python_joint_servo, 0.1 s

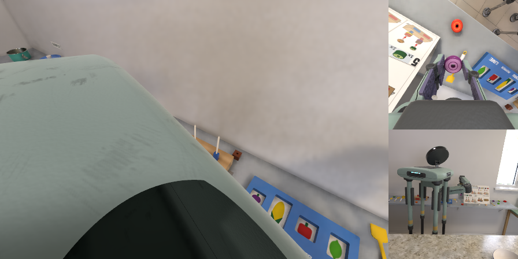R joints 88 102 -75 114 -73 99 -21, 599 -212 142, 1 -1 -100, -76 65 -1, 38. Torso joints 619. Base. Camera 202 68 551, 40 59 -70, 83 -56 0
arm.servo_j([1.543, 1.785, -1.301, 1.986, -1.273, 1.723, -0.375])
arm.gripper.move(0.038)
torso.move(0.619)
base.move(0.000, 0.000, 0.000)

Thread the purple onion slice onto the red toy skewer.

arm.servo_j([1.482, 1.810, -1.265, 2.075, -1.212, 1.716, -0.291])
arm.gripper.move(0.029)
